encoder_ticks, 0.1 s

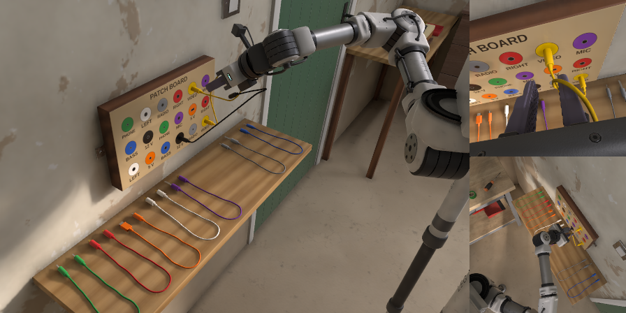R joints 75 108 -76 127 -116 73 -104, 765 -87 1155, 75 -18 -63, -24 -97 0, 24. Torso joints 687. Base. Camera 417 737 1608, 26 -75 -61, -93 -36 5
2903,3280,1178,3497,728,2873,866,24,687,0,0,2048

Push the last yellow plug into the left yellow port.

2926,3293,1216,3546,754,2896,892,24,688,0,0,2048
